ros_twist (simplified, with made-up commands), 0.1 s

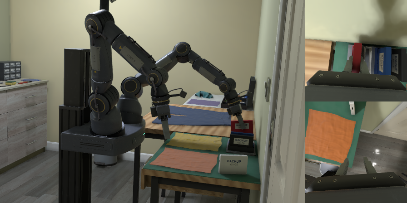R 375 -331 953, 20 6 -98, 30 -95 0, 46. L 658 217 894, 42 0 -91, 0 -100 0, 19. Base. Camera 654 -1681 1305, -24 96 -16, 97 25 5

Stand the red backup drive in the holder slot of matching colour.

right_twist: {linear: {x: 0.000, y: 0.000, z: 0.000}, angular: {x: 0.00, y: 0.00, z: 0.00}}
right_gripper: {position: 0.046}
left_twist: {linear: {x: 0.000, y: 0.004, z: -0.043}, angular: {x: -0.01, y: 0.13, z: 0.04}}
left_gripper: {position: 0.000}
cmd_vel: {linear: {x: 0.000, y: 0.000}, angular: {z: 0.00}}
